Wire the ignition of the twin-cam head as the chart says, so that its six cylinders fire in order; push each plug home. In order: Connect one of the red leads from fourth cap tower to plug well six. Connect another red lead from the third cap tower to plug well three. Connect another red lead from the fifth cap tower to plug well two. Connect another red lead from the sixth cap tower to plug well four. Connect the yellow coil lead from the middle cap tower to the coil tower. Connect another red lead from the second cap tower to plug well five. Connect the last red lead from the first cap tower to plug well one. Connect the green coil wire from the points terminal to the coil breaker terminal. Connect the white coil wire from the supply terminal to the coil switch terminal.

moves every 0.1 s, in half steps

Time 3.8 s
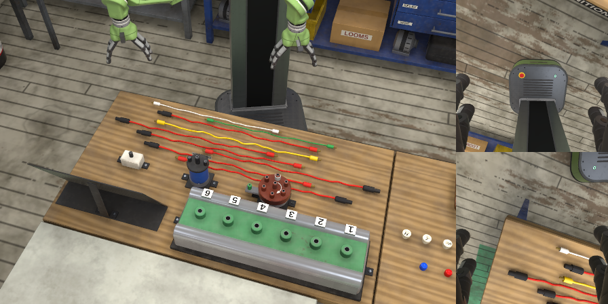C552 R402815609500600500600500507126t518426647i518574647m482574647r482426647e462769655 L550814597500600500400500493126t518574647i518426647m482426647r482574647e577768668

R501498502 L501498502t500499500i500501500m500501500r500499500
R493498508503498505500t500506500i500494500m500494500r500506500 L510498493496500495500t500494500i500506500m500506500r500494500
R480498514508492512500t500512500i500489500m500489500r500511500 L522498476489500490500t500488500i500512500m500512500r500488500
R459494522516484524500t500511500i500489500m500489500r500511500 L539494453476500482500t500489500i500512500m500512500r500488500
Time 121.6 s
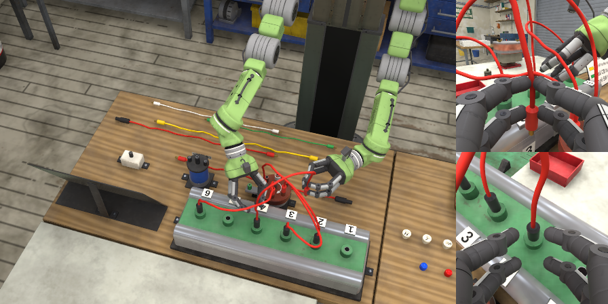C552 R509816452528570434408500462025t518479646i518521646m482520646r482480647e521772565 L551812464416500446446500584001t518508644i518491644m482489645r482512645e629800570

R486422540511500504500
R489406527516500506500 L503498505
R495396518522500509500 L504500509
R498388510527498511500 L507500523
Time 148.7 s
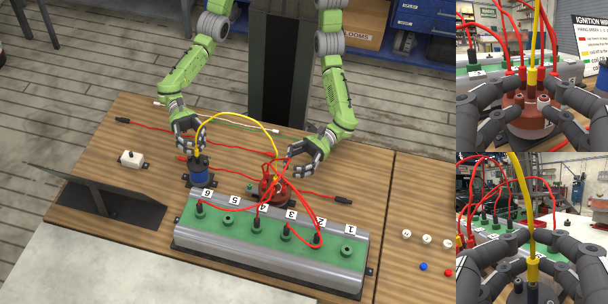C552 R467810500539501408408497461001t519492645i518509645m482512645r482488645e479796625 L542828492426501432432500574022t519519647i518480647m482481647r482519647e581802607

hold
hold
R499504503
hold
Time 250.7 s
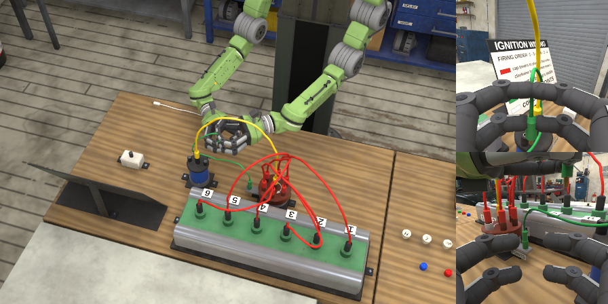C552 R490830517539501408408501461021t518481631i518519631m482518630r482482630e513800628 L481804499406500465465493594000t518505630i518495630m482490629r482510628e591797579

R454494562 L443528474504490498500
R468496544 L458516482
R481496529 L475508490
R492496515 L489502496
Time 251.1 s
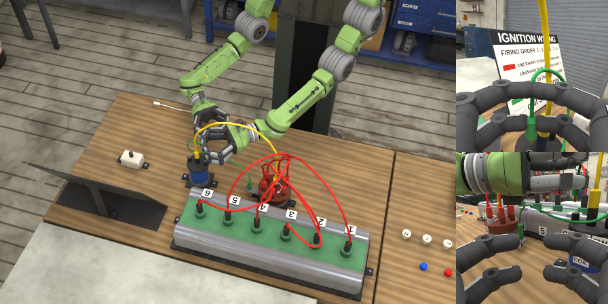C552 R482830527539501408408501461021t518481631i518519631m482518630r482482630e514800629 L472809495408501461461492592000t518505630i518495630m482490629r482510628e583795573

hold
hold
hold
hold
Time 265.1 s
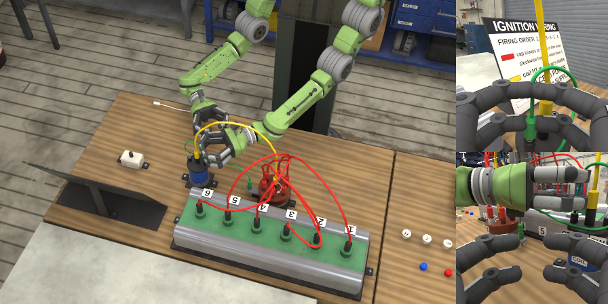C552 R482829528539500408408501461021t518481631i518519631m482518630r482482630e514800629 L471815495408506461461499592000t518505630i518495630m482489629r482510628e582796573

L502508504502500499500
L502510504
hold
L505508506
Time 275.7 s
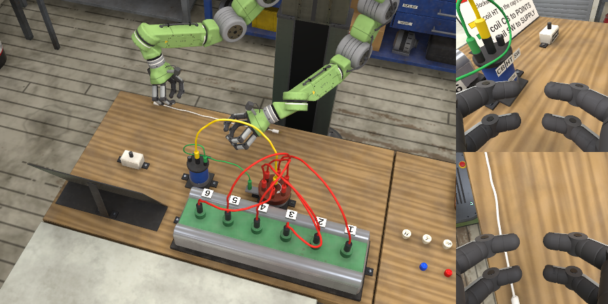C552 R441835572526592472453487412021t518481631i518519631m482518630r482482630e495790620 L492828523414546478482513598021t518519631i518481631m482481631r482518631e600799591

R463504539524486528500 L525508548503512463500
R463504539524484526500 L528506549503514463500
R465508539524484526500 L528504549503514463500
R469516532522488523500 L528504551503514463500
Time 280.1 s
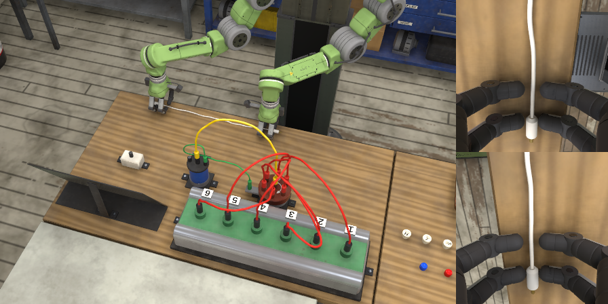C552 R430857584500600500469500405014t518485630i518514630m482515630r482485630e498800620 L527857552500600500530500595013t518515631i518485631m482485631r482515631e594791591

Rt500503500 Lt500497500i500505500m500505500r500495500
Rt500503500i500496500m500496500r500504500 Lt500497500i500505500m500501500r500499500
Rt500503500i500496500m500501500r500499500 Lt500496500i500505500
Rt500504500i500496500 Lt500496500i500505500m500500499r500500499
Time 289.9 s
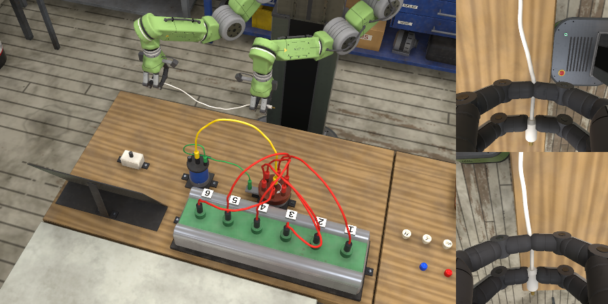C552 R427827585499600500469500405000t518494629i518505629m482510628r482489629e492789621 L518827555499600500530500595000t518506630i518496630m482490628r482510628e585781591

B500461500
B500456500
B500451500
B500447500
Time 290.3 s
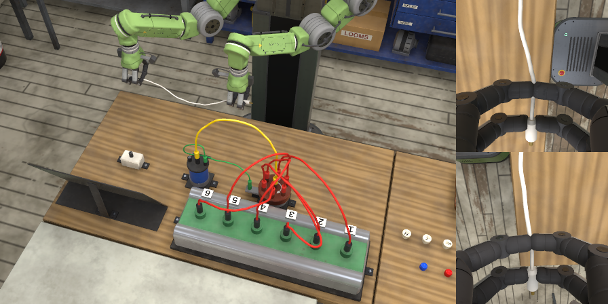C552 R407828591500600500469500405000t518494629i518505629m482510628r482489629e474789626 L498827561500600500530500595000t518506630i518496630m482490628r482510628e567781597

B499444500
B499441500
B500441500
B500441500
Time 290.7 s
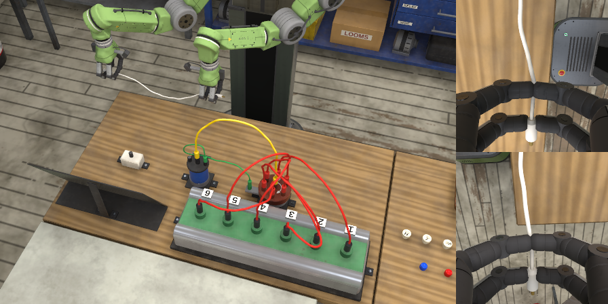C552 R383828599500600500469500405000t518494629i518505629m482510628r482489629e450789634 L474827569500600500530500595000t518506630i518496630m482490628r482510628e544781605

B500442500
B500445500
L505498502 B500449500
B500454500
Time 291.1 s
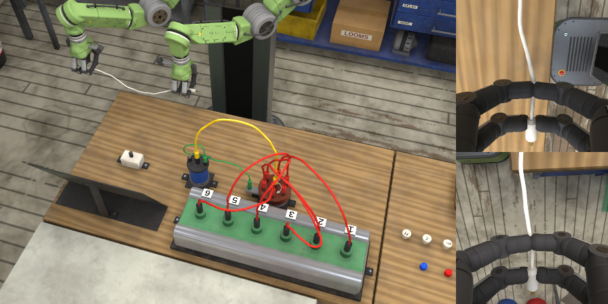C552 R360828606500600500469500405000t518494629i518505629m482510628r482489629e427789641 L452827576500600500530500595000t518506630i518496630m482490628r482510628e521781612

B500460500
B500466500
B499474501
B500481501
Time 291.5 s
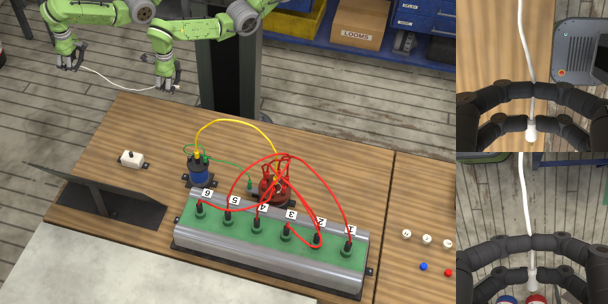C552 R348828610500600500469500405000t518494629i518505629m482510628r482489629e413789646 L439827580500600500530500595000t518506630i518496630m482490628r482510628e507781616

B500489500
hold
hold
hold
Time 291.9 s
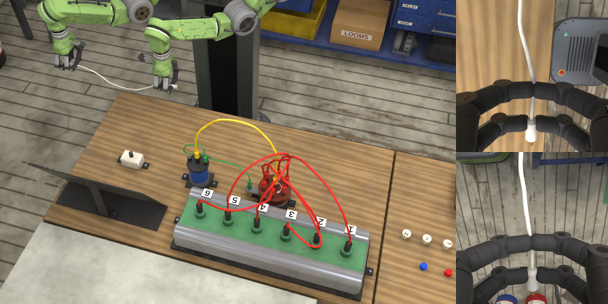C552 R346828611500600500469500405000t518494629i518505629m482510628r482489629e410789647 L438827581500600500530500595000t518506630i518496630m482490628r482510628e504781617

hold
hold
hold
hold
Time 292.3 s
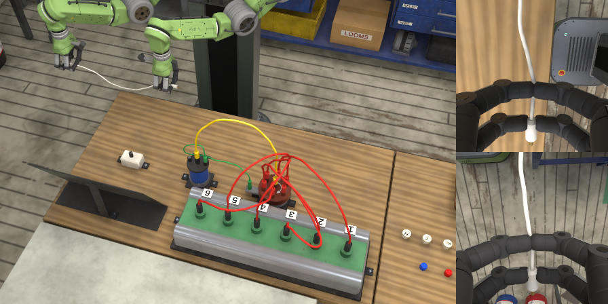C552 R346828611500600500469500405000t518494629i518505629m482510628r482489629e410789646 L437827581500600500530500595000t518506630i518496630m482490628r482510628e504781617

hold
hold
hold
hold
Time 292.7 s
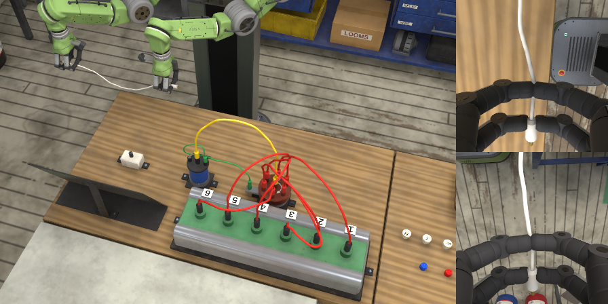C552 R346828611500600500469500405000t518494629i518505629m482510628r482489629e410789646 L438827581500600500530500595000t518506630i518496630m482490628r482510628e504781617

hold
hold
hold
hold
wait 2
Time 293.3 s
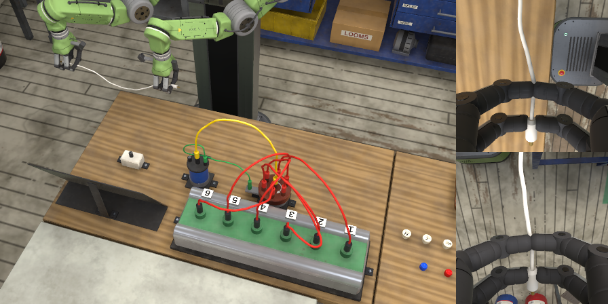C552 R346828611500600500469500405000t518494629i518505629m482510628r482489629e410789646 L438827581500600500530500595000t518506630i518496630m482490628r482510628e504781617

hold
hold
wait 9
R509494496 L497498495
R518488487 L494496487499500503500
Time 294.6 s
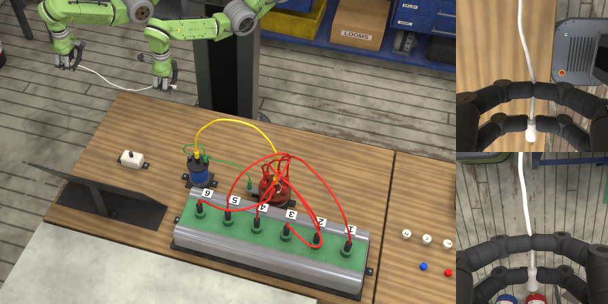C552 R347827610500600500469500405000t518494629i518505629m482510628r482489629e410789646 L437827580500600500530500595000t518506630i518496630m482490628r482510628e503781617

R531480472499500498500 L489496477499496507500
R543472460496502497500 L484494466498494514500
R557462448492504493500 L479494461496490524500
R568456439490508487500 L479492457495488531500
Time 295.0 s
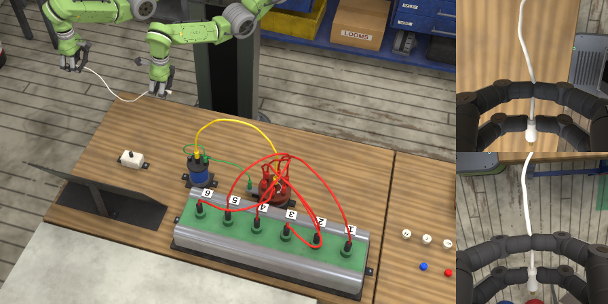C552 R357821600504600497467498406000t518494629i518505629m482510628r482489629e413784646 L432826572487599498524505597000t518506630i518496630m482490628r482510628e503782615

R573452434485510483500 L479492455495486536500
R573450434479512479500 L479492455496486537500
R573452434475514476500 L480494454495486536500
R572452433476514474500e510462502 L481492456493484537500e512514503
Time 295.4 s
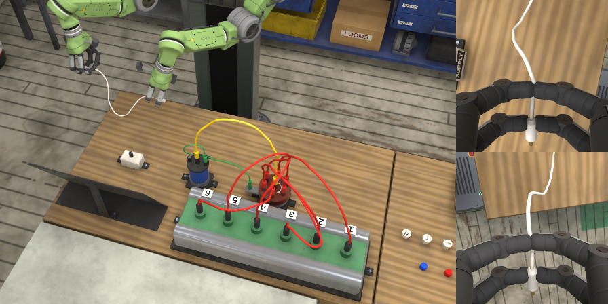C552 R373811585517597482457491410000t518494629i518505629m482510628r482489629e416776646 L427825562462592492512513598000t518506630i518496630m482490628r482510628e507787615

R571452431476514472500e506476499 L485492454493484537500e523524507
R570454429474514473500e504498498 L488492452494484538500e514516507
R570456429474514473500t501524478 L492494451494484538500
R570454427474514473500e501518493 L492490451494486538500e515506508
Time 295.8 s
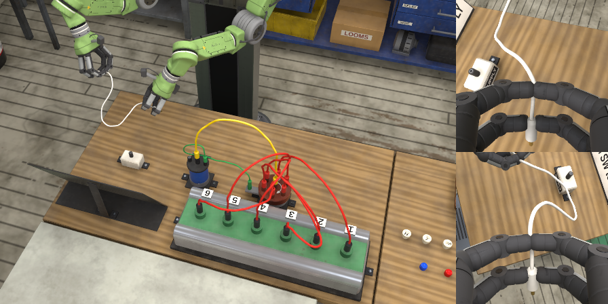C552 R386802571531588465448485416000t518495629i518505629m482510628r482489629e417773646 L423823552443581484498518598000t518506631i518496630m482490628r482510628e511790616

R569456425474514473500 L493494452495486536500
R566456424475514474500 L492492451493484537500
R565458423475516474500 L492492451494484538500
R567458422474516473500i500466464 L492492451494484538500
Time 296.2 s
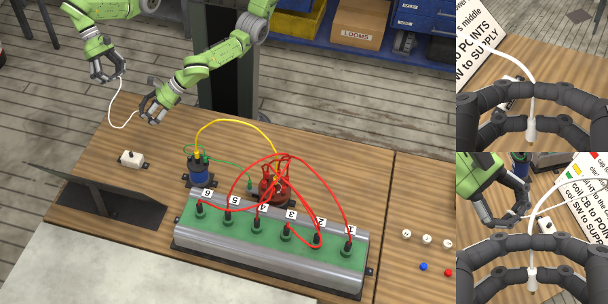C552 R403792552543572445434483427000t519494629i518504629m482510628r482489629e418777644 L421821539424559473480518596000t518506631i518496630m482490628r482510628e514793617

R567458422474516473500 L491492449496484537500
R566458424475514474500 L492494451495486536500
R566458424473514475500 L492492451493486537500
R568460424472516473500 L490492451494484538500
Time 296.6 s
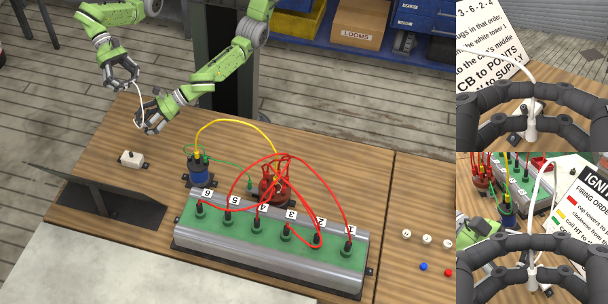C552 R418782535548552429424484437000t519494629i518504629m482510628r482489629e420780642 L418818527415536463466515593000t518506631i518496630m482490628r482510628e514796616

R570464425474516473500 L491494453496484537500
R574468427475516474500 L492496460495484536500
R580474431473516475500 L492502475495484536500
R584476434473516475500 L494508492495486536500
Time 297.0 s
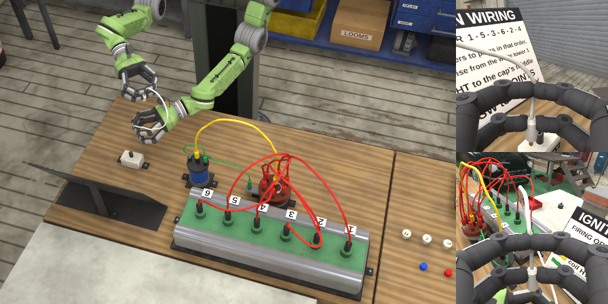C552 R434776519547529417415490448000t519494629i518504629m482510628r482489629e423784641 L416818519413512452452507588000t518506631i518496630m482490628r482510628e513800614

R585480436475516474500 L491516504495488531500
R584484438475516476500 L484522508496490524500
R574488447477514480500 L472522498498492514500
R561490456481512483500 L465518488497496508500
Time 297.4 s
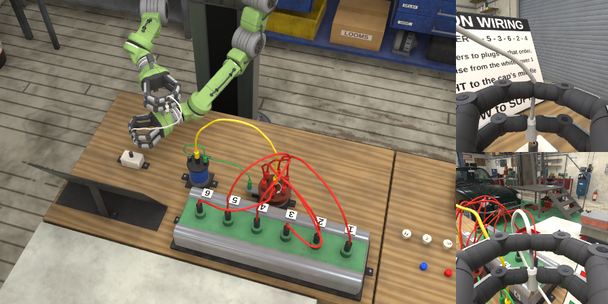C552 R451772506542508409409497458000t519494629i518504629m482510628r482489629e426787638 L412822519416498446446501584000t518506631i518496630m482490628r482510628e511803613

R543492469487508486500 L469512486497498504500
R528494480489506492500 L477508489t501474475
R516496492 L487502495
hold
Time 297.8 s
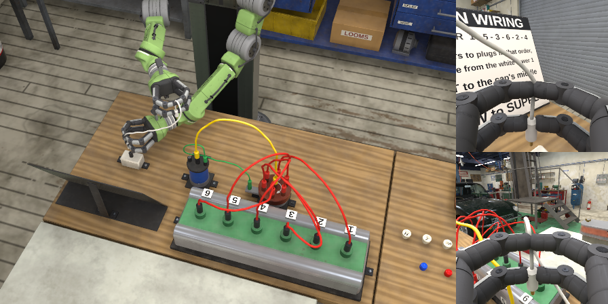C552 R456771502539500408408500461000t519494629i518504629m482510628r482489629e428788635 L407824516416496446445501584000t518506631i518496630m482490628r482510628e506802608

L502498504
hold
hold
Lr500464468
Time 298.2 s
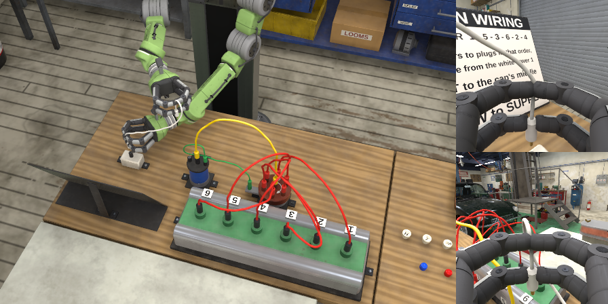C552 R456771502539500408408500461000t519494629i518504629m482510628r482489629e428788635 L408824517416497446445501584000t519506630i518496630m482490628r482510628e506802608

R498498501
R498498501 L498500501
hold
Lr500464467
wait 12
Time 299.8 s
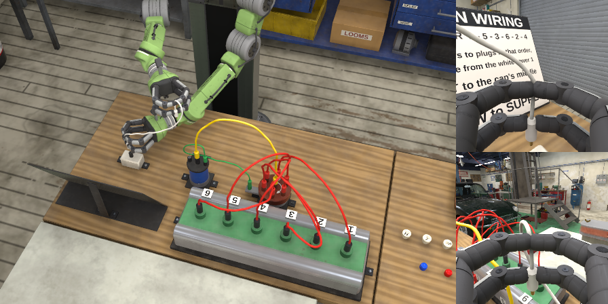C552 R456771502539500408408500461000t519494629i518504629m482510628r482489629e428788635 L407824516416497446446501584000t519506630i518496630m482490628r482510628e506802608

L502502504502502499500
L500508504504502498500
L499512503
L501512502
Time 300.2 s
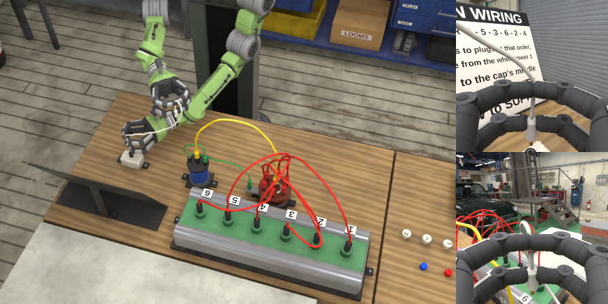C552 R456771502539500408408500461000t519494629i518504629m482510628r482489629e428788635 L407826517416498446446500584000t519506630i518496630m482490628r482510628e506802607

L501510502
L501510502
L501508502
L501508502
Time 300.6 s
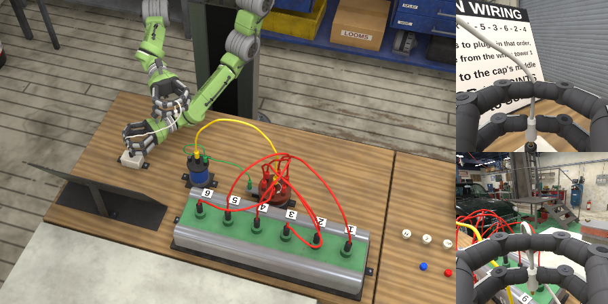C552 R456771502539500408408500461000t519494629i518504629m482510628r482489629e428788635 L407828517416498446446500584000t519506630i518496630m482490628r482510628e505802607

L501508502
L501510502
hold
hold
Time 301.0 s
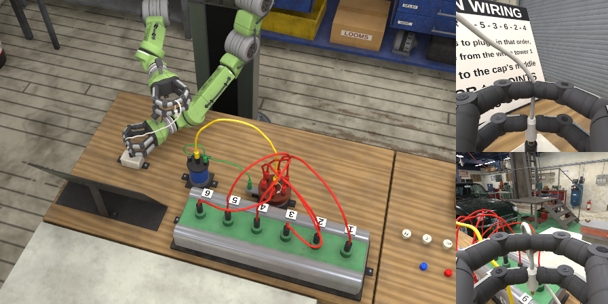C552 R456771502539500408408500461000t519494629i518504629m482510628r482489629e428788635 L407829517416498446446500584000t519506630i518496630m482490628r482510628e505802606

hold
hold
hold
hold
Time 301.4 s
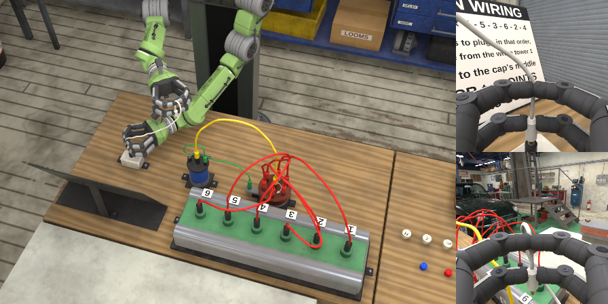C552 R456771502539500408408500461000t519494629i518504629m482510628r482489629e428788635 L407830516416498446446500584000t519506630i518496630m482490628r482510628e505802606

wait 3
L501496502
L500488500
L498486501
hold
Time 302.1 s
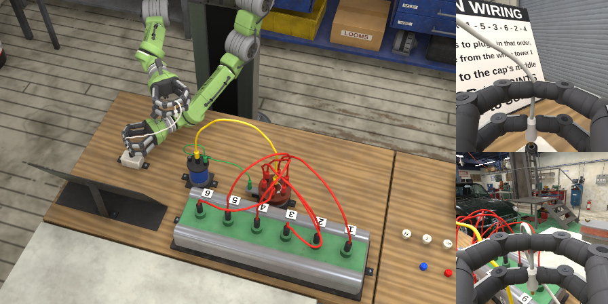C552 R456771501539500408408500461000t519494629i518504629m482510628r482489629e428788635 L407828516416498446446500584000t519506630i518496630m482490628r482510628e505802606

L502504504
L501512502
L501514502
L501514502
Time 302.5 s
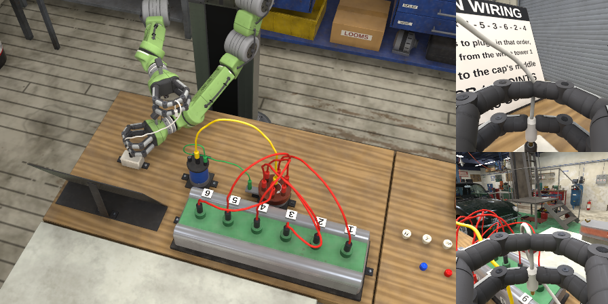C552 R456771502539500408408500461000t519494629i518504629m482510628r482489629e428788635 L407829516416498446446500584000t519506630i518496630m482490628r482510628e504802606

hold
hold
hold
hold
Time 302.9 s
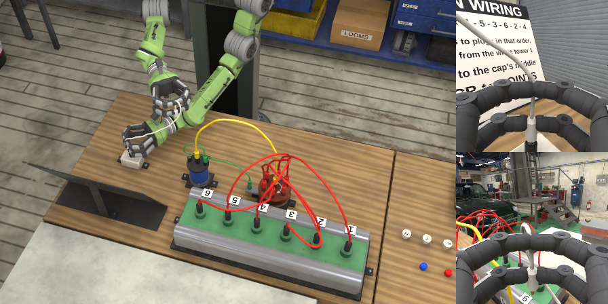C552 R456771502539500408408500461000t519494629i518504629m482510628r482489629e428788635 L407830516416498446446500584000t519506630i518496630m482490628r482510628e504801605

hold
hold
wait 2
L504520505
L505532506e493490490
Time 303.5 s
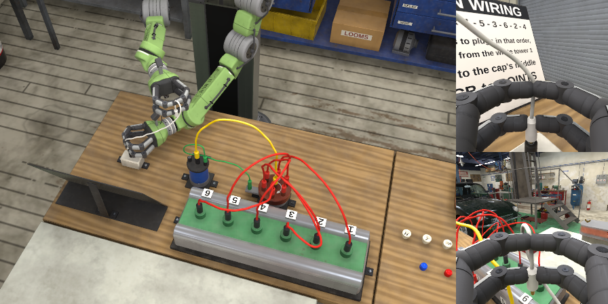C552 R456771502539500408408500461000t519494629i518504629m482510628r482489629e428788635 L407831516416497446446500584000t519506630i518495630m482490628r482510628e504801605

L508542507
L509550509
L508544507
hold
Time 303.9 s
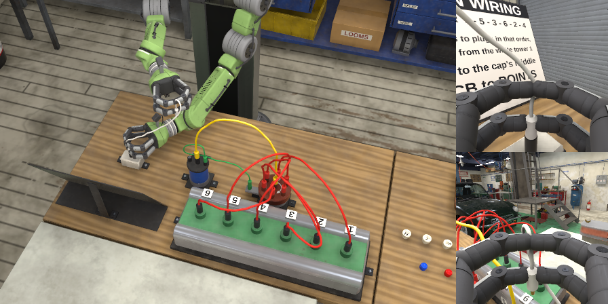C552 R457770502539500408408499461000t519494629i518504629m482510628r482489629e428787635 L407832517416496446446501584000t519506630i518496630m482490628r482510628e502800603

L504532505m500536467
L504524503
L504518503
L501512502
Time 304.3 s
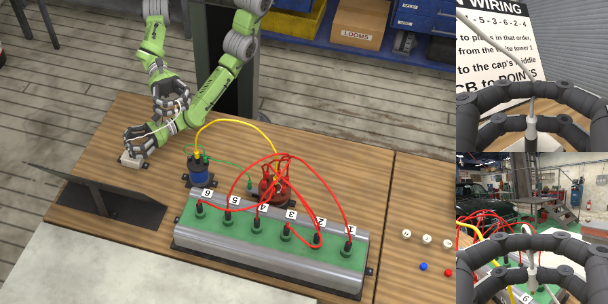C552 R456771502539500408408499461000t519494629i518504629m482510628r482489629e428788635 L407832517416498446446500584000t519506630i518495630m482490628r482510628e503800604

L501510502
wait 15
Rt499525478
hold
hold
Ri500466463
hold
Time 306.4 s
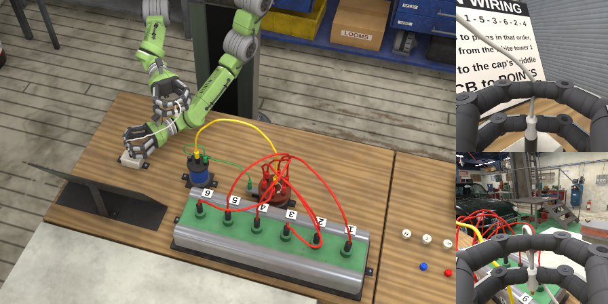C552 R456771502539500408408500461000t518495630i518505630m482510628r482489629e428787635 L407832517416498446446500584000t519506630i518496630m482490628r482510628e503800604

Ri500465462
hold
Lt499474477
Lt499477480i500533467m500532473r500468473
L502506504t499491491i500516485m500518489r500482489
L502504504t499507498i500494497m500498500r500502500
L501502502t500512500i500486499m500492502r500508502
L501500502t500512500i500485500m500491502r500509502
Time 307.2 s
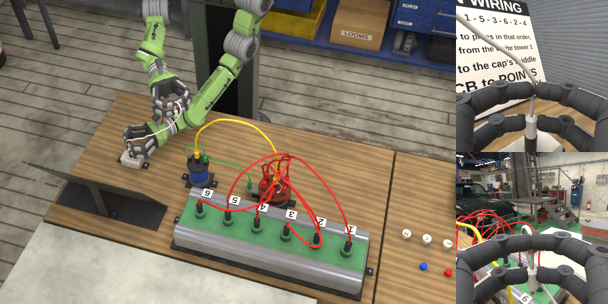C552 R456771502539500408408500461000t518495630i518505630m482510628r482489629e428787635 L407832517416498446446500584000t518510629i518493629m482488629r482512629e504801605

Lt500508501m500492502r500509502
Lt500502500i500496501m500497501r500504501
L502496504r500501500
L508494507i500501500m500501500r500498500
